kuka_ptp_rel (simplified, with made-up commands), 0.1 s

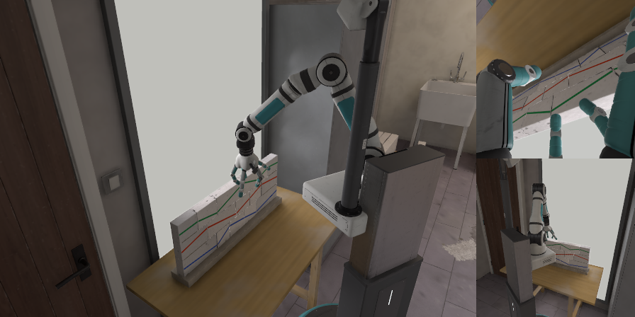R joints -49 21 114 -9 47 26, 394 339 392, 7 -9 -99, 87 49 2, 73, tips 0 -44 146, 113 -37 129, 26 36 146, -26 36 146, -112 -36 130. Torso joints 836. Base. Camera -742 904 1141, 81 -37 -45, -43 -90 -3

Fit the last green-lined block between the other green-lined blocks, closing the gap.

END
